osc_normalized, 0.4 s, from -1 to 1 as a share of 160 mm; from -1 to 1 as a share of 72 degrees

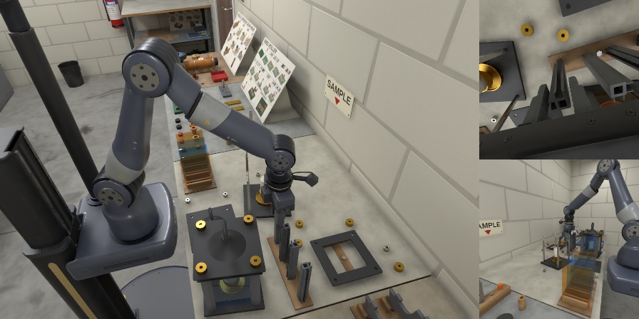R 468 -144 977, 0 0 -100, 1 -100 0, 32. Base. Camera 257 -685 1652, 16 76 -63, 97 -24 -5

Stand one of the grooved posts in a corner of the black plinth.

[-0.001, 0.001, 0.020, 0.000, 0.000, 0.000, 0.99, 0.000, 0.000, 0.000]
